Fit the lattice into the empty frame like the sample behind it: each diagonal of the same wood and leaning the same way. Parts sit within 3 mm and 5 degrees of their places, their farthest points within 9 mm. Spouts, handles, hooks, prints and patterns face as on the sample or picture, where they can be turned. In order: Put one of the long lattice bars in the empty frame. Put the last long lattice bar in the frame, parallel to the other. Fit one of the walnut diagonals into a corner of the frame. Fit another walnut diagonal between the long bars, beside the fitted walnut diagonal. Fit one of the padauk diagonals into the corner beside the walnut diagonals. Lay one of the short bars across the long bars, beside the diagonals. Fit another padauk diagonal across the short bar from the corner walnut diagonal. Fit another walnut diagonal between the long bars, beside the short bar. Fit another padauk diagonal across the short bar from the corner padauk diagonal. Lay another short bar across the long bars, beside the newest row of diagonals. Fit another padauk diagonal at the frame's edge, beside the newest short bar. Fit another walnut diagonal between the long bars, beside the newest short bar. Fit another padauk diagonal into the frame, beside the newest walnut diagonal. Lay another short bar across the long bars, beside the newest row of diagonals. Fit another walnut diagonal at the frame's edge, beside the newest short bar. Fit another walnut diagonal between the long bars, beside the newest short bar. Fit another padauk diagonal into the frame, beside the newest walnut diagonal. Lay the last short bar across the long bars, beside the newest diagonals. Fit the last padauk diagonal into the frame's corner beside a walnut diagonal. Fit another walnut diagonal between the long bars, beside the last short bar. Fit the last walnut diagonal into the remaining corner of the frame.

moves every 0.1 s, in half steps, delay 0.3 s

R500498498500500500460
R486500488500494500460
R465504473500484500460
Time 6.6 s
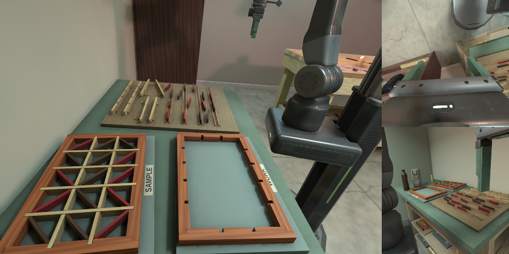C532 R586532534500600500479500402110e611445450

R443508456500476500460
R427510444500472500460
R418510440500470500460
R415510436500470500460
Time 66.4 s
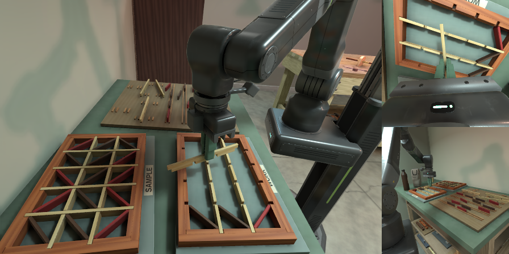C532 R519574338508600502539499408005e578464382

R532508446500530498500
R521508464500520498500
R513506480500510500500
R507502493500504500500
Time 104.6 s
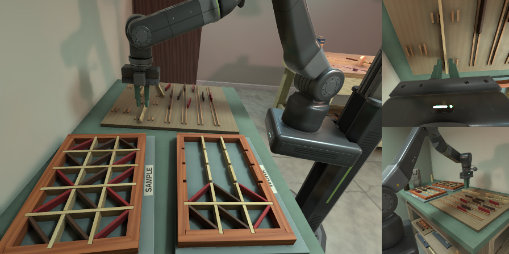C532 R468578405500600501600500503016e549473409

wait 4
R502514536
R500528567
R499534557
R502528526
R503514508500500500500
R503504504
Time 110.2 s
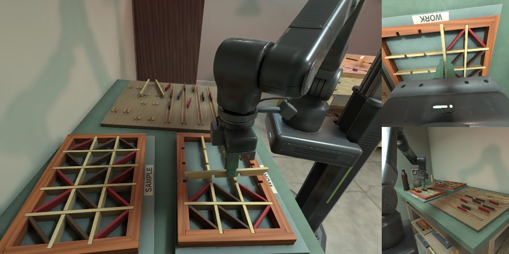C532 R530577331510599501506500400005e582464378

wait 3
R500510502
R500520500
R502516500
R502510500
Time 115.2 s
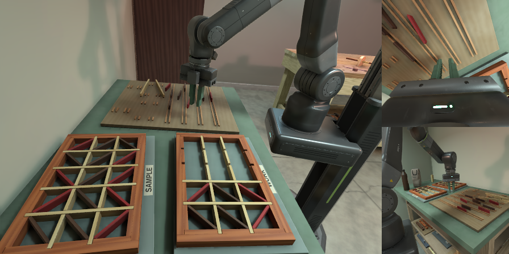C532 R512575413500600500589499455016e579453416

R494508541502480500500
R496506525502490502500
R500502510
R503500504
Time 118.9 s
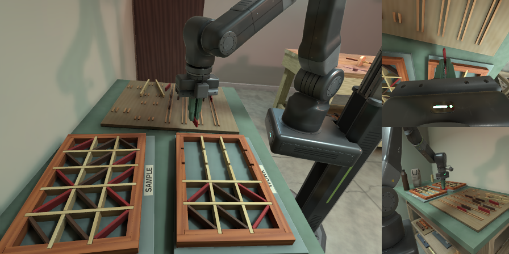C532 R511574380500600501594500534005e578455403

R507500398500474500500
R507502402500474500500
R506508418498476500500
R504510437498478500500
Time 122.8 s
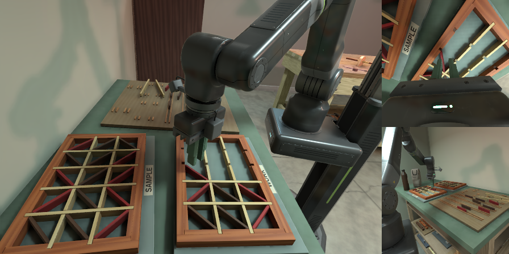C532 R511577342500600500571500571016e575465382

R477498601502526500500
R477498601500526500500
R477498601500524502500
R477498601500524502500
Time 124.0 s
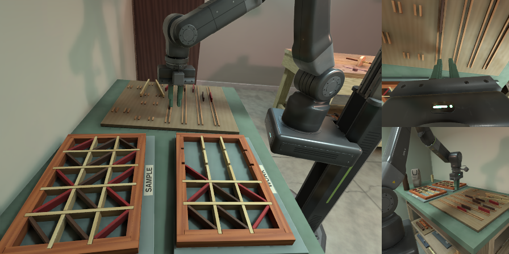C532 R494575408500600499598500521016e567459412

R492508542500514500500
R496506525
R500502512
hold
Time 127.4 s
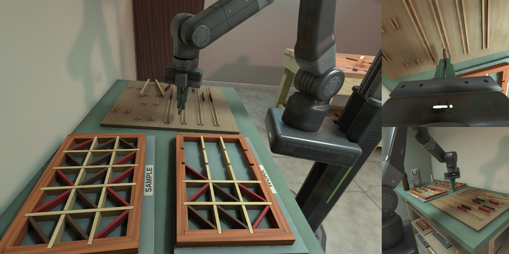C532 R502574398500600500598500479005e572457409

R542498405498518500500
R542498405498518498500
R540500405498518498500
R540500405498518500500
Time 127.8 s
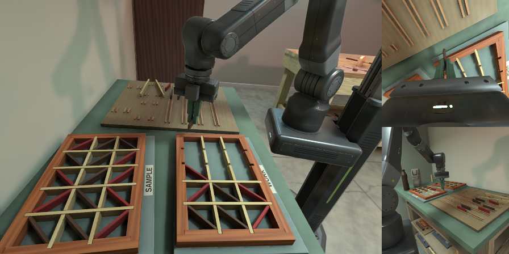C532 R511574376500600501594501465005e578456401

R540502405498520500500
R538506415500518500500
R530510429500516500500
R523510450498514500500
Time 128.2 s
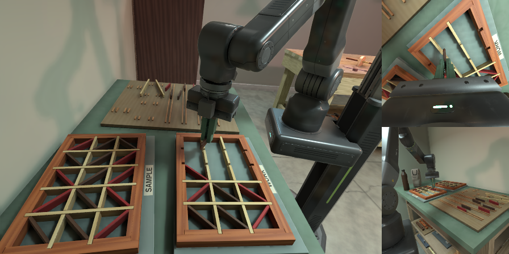C532 R520574354500600500588500452005e582457392

R514508470
R508506485
R503502495500502500500
hold
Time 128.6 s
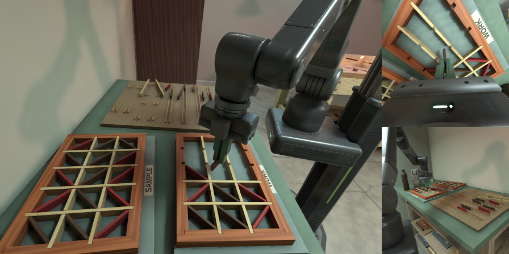C532 R526577340500600500581500442005e584460384

hold
hold
hold
R502500502
hold
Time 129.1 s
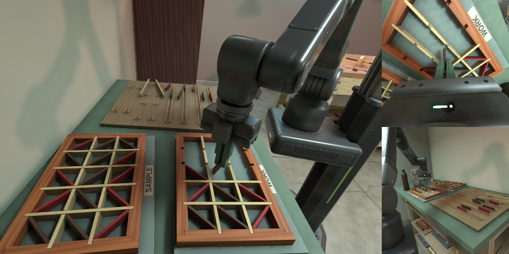C532 R526577339500600500581500441005e584461382

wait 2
R503518504
R505536503
R502536500
R498526498
R500514498500502500500
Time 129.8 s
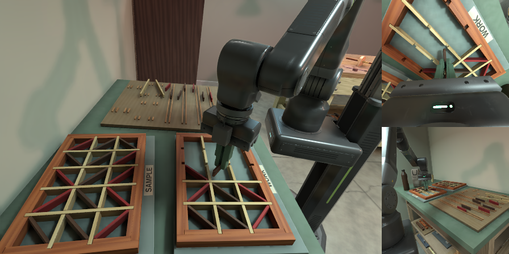C532 R526580339500600500581500441005e584461382

R501504496500508500500
R503500495500514500500
R506502497498518500500
hold
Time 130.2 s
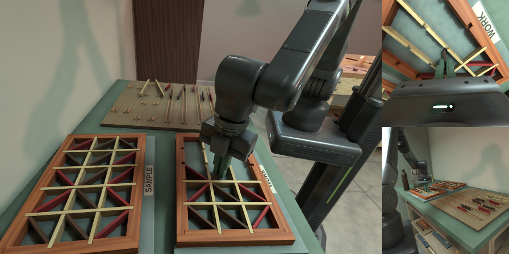C532 R526585338500600500580500440005e581464379

R502504500
hold
hold
hold
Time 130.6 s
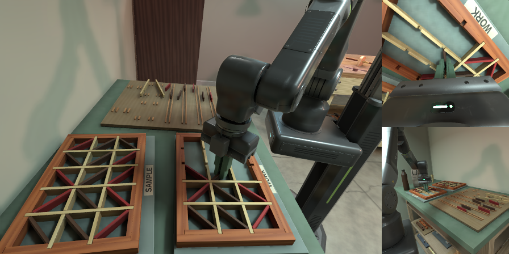C532 R527585338500600500574500433005e582464378

R500500502500502500511
hold
R502500502498500500500
hold
R500494502
R500476502
R501458506500498500500
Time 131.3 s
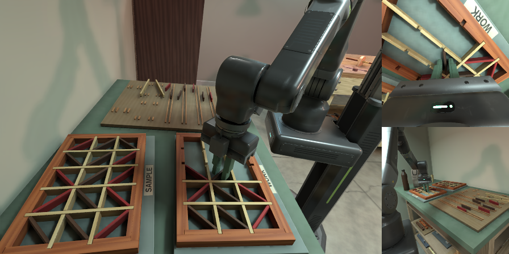C532 R527585338500600500574500433016e582464378

R502456528500494500500
R502466552500488500500
R504478578500484500500
R506486594500482500500
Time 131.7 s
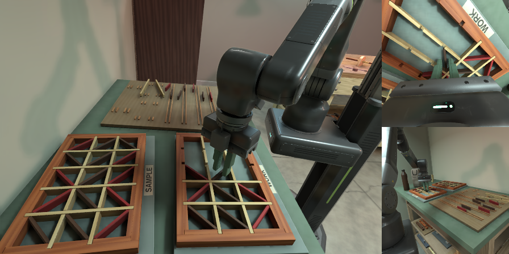C532 R527581338500600500574500433016e583462381

R505492600500482500500
R504496603502482500500
R504498603502482500500
R505498600500482500500
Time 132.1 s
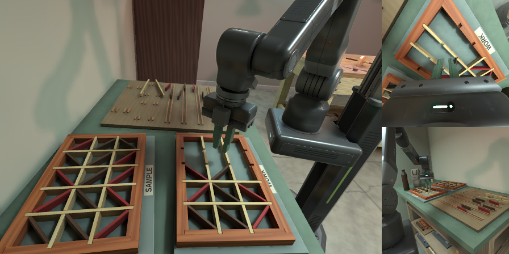C532 R527575354500600500581500442016e586456391

R505500600500482500500
R505500600500480502500
R506498602502480502500
R504498603502482500500
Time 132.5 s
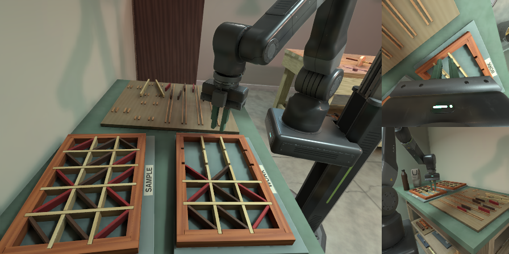C532 R528575376500600500589499454016e589451402

R503500601502482500500
R505500600500482500500
R505498600500482500500
R503498601502482500500
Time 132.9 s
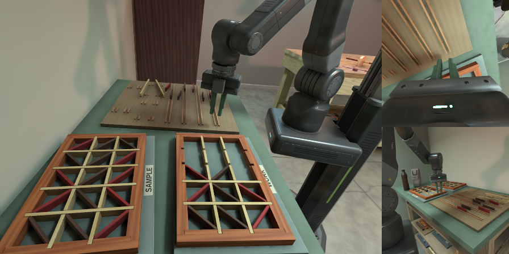C532 R529575398500600500595500467016e591449412

R505500600502482500500
R503500601502482502500
R503502601502482502500
R505504598502482500500
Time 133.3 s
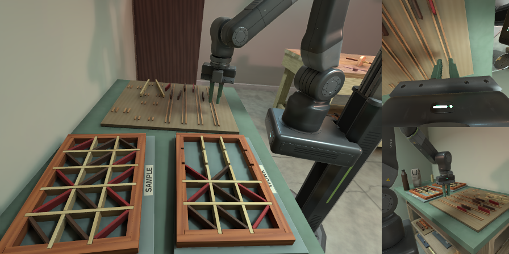C532 R530575420500600499598500481016e591447420

R503506585502482500500
R502508564502484500500
R500508542500490500500
R500506526500494500500
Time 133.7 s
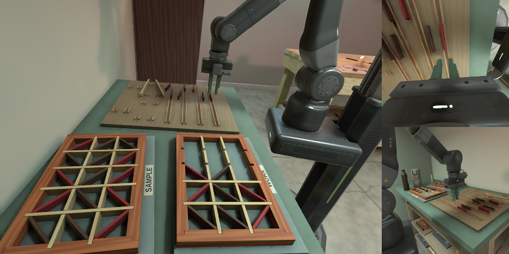C532 R531576442500600500600500495016e590447428

R502504512
hold
hold
hold
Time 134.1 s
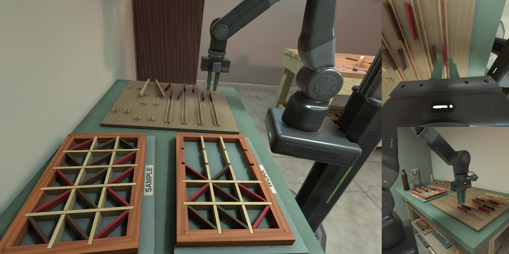C532 R531577453500600499600500504016e587448432

hold
hold
R502500498
hold
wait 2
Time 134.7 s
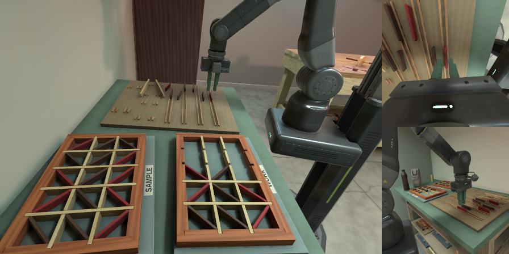C532 R531578453500600500600500504016e587449432

R502514498500502500500
R504528497500504500500
R504534497
R502530500
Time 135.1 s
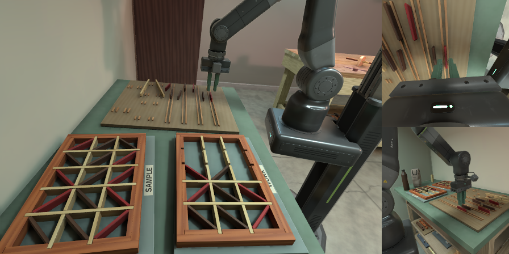C532 R531578453500600500600500504016e587449432

R502518500
hold
R502498500
R502498500500500500484
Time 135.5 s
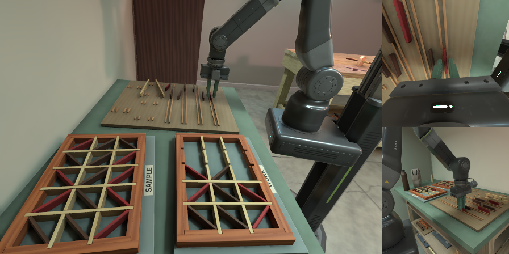C532 R531585453500600500600500502016e581451432

hold
hold
hold
R500496500
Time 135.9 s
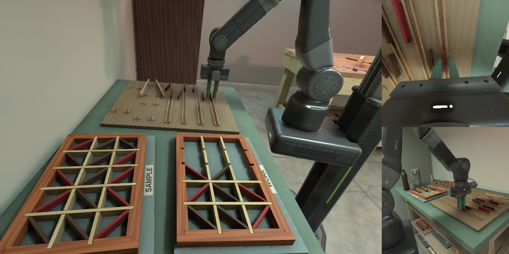C532 R531585453500600500600500502014e581451432

R502476500
R503458495500502502500
R504454473500506502500
R506462445500512500500
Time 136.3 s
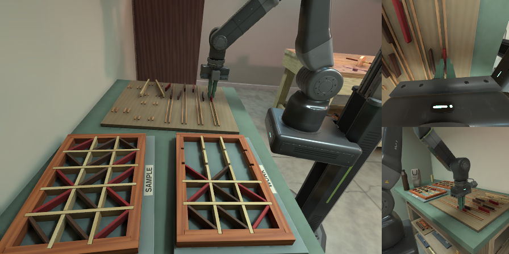C532 R531584453500600500600500502005e581451432

R507474416500516498500
R511486397500516500500
R512494391500516500500
R510496391498516500500
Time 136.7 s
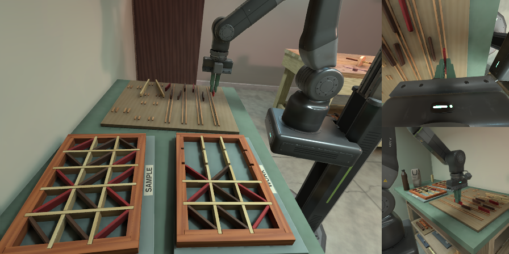C532 R532575444500600500600500495005e590447429

R510498391498516500500
R510500391498518500500
R510500391498518498500
R510500391498516498500
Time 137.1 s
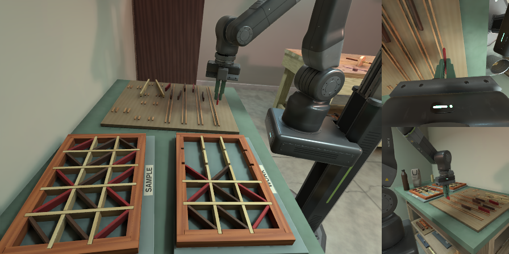C532 R534574420500600501599501483005e595446421

R509500389498516500500
R509500389498518500500
R510500391498518500500
R510502391498516500500
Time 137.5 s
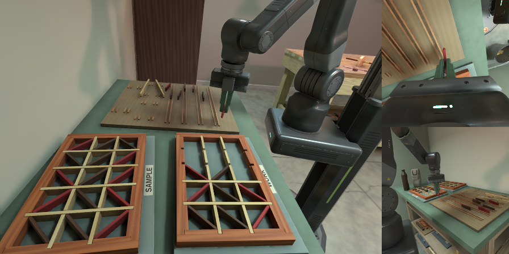C532 R536574396500600501596500470005e596447414

R510500391498516500500
R508500392498518500500
R508502392498518498500
R508504396498516498500
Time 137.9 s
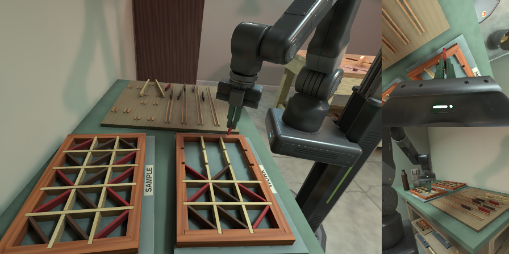C532 R538574372500600501591501458005e596449404

R508508410498516500500
R507512430500514500500
R503512455500508500500
R502508475498504500500
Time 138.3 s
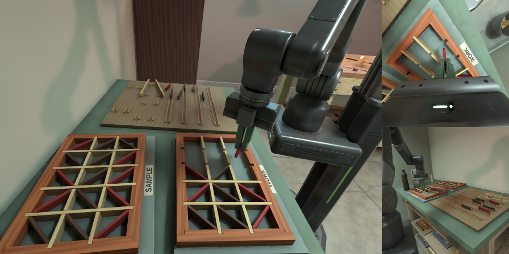C532 R540575348500600500585500447005e594453392

R502504490
hold
hold
hold
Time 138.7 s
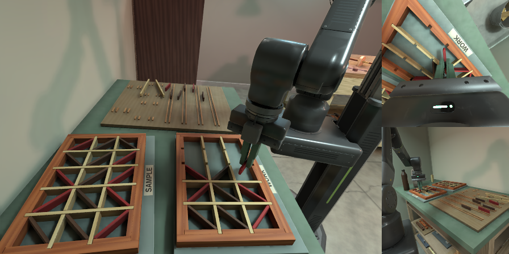C532 R541577339500600500581500442005e592456385

hold
hold
R499498504
hold
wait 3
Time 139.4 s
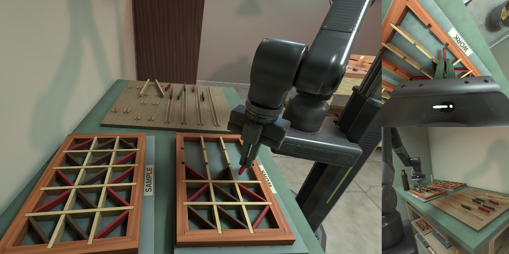C532 R541577339500600500581500442005e592456385

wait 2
R500518502
R500536502
R498536500
R498528498
R499516496500504500500
R501504496500508500500
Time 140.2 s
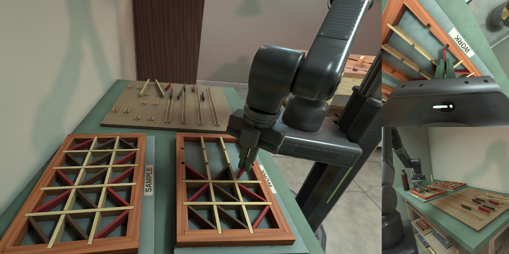C532 R541581339500600500581500442005e591458383

R504500497500514500500
R504502497500518500500
R504504497500512500500
R502506500
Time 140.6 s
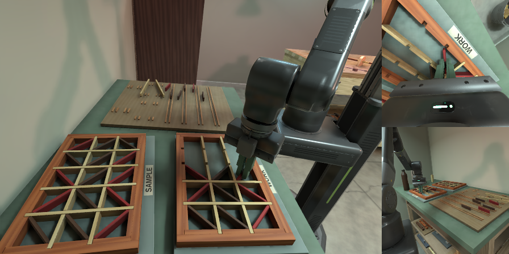C532 R540585338500600500579500439005e589460380

hold
hold
R500502502
R500500502500500500511
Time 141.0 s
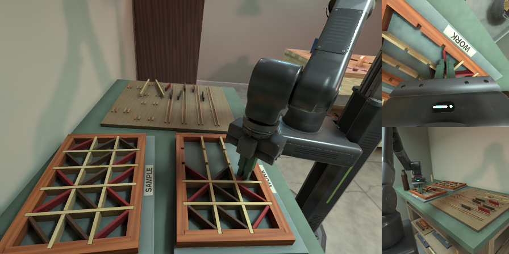C532 R541585338500600500574500433005e589460380

hold
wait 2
R500494502
R500476502
R499458506498498500500
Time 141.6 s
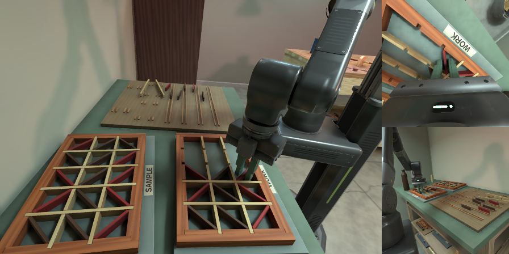C532 R541585338500600501574500433016e589460380

R488456528500492500500
R475466550500486500500
R463478573500480500500
R455486588500478500500
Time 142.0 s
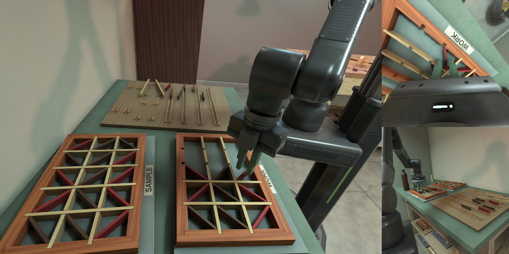C532 R540579339500600500575500434016e591458383

R452494596500476500500
R450498597500476500500
R450500597502478500500
R452498594502478502500
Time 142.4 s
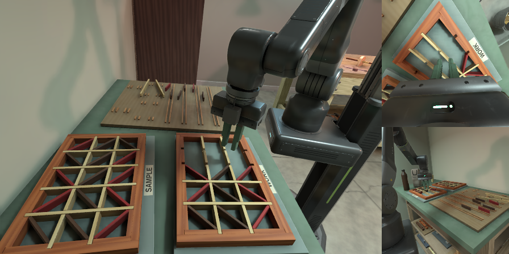C532 R531575356500600500584500446016e590454392

R452498594500476502500
R452498596500476500500
R450500597500478500500
R450500595502478502500
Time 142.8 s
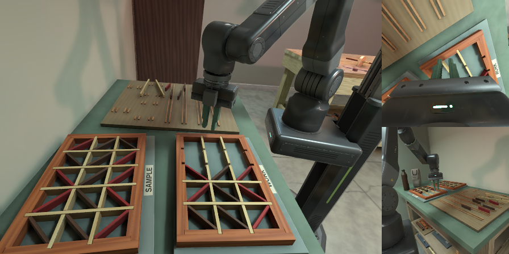C532 R520575377500600500592500462016e585453400

R452500594502476502500
R452498594500476500500
R452498596500478500500
R452498596502478502500
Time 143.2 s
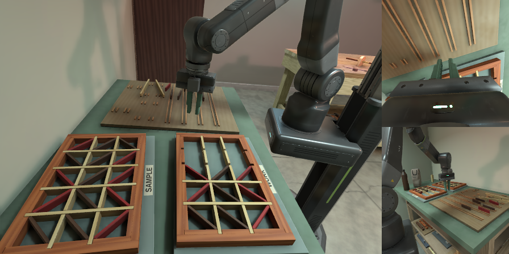C532 R509575398500600500598500479016e578454408

R454498594502476502500
R454498594500476500500
R452500594500478500500
R452500594502478502500
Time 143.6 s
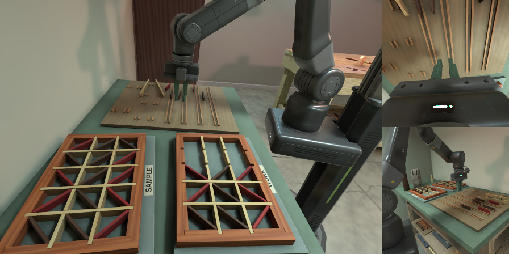C532 R498575419500600500600500497016e570457416

R452500594502476502500
R455502592500476500500
R462506579500478500500
R471508561500482502500
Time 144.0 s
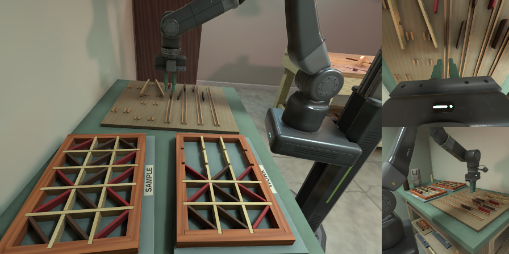C532 R487575440500600500599500514016e562461425

R480506540500488502500
R489506522
R495504509502498500500
R500500502
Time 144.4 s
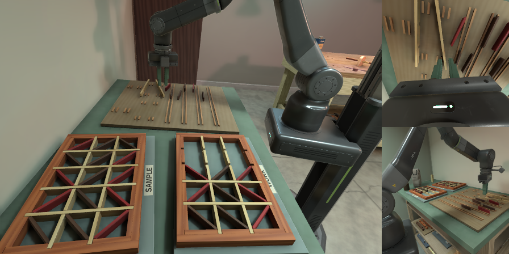C532 R479577455500600499596500529016e554467433

R502498500
hold
hold
hold
R502498498
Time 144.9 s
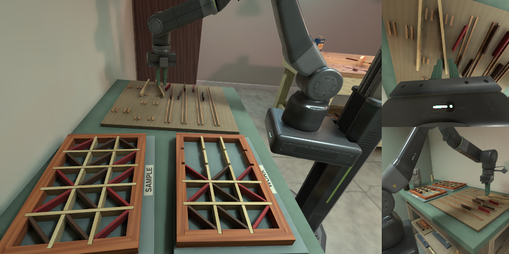C532 R477578458500600500595500531016e552469434

R504498497
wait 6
R493514521
R488530540
R491536534
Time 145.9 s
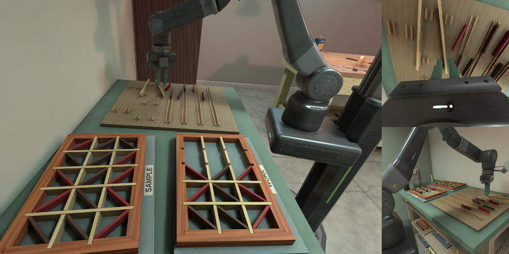C532 R478577457500600500595500531016e552469434

R496528517
R499514504500500502500
hold
hold
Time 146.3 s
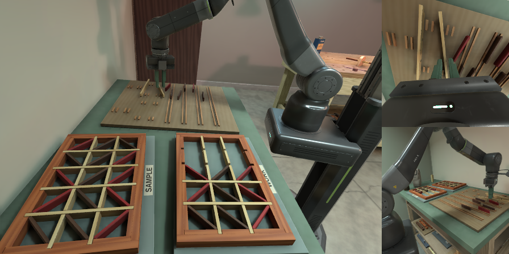C532 R476583463501600500595499531016e548473437

R502500500500500500484
hold
R502498500
hold
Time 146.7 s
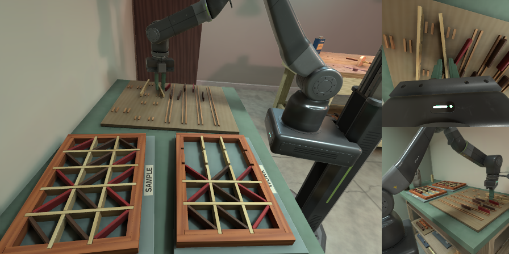C532 R475585464500600500595500531016e547474438

hold
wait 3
R502476500
R503456495500502500500
R511454478500514500500
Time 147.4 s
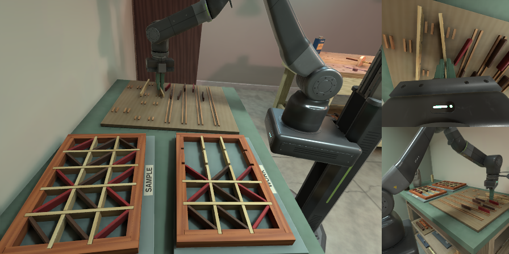C532 R475585464500600500595500531005e547474438

R522464456502524500500
R528474433502532500500
R534482420502536498500
R538490415502536498500
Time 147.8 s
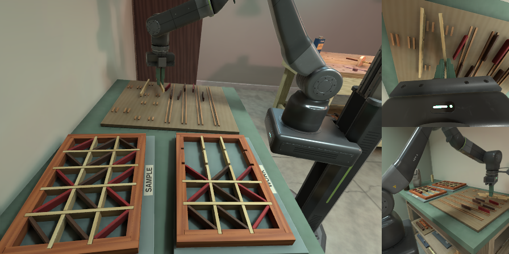C532 R476578462500600500596500527005e551470437

R539496413502536498500
R539498413502538498500
R538498415500538498500
R538498415500536498500
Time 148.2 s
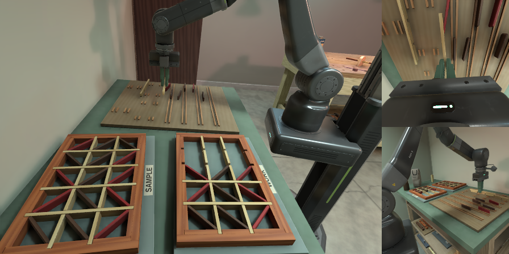C532 R483574445501600502600499501005e558464428

R537498413502536498500
R537498413502536500500
R538498415502538500500
R538500415500538498500
